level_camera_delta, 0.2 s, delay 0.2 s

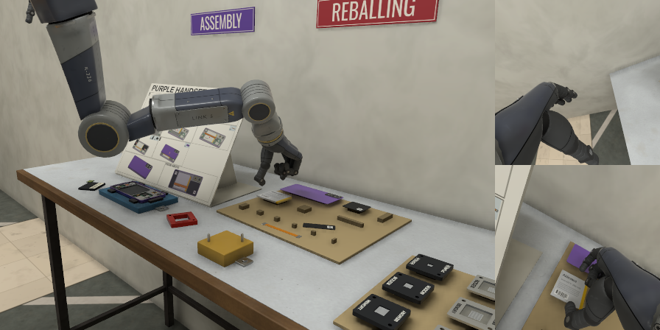R 64 278 911, -13 98 13, 72 0 69, 38, tips 15 11 113, 15 83 114, 7 43 74, -10 41 66, -22 39 59. L -608 -111 1266, 0 100 0, -40 0 -92, 96, tips 15 12 123, 21 -106 124, 4 -106 125, -13 -107 122, -28 -104 102. Base. Camera 335, 0 25 97, 100 -1 0

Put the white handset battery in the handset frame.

R510510504500500499499t500500500i500500501m500500500r500500500l500500500 L499500499500500500500 B500500500
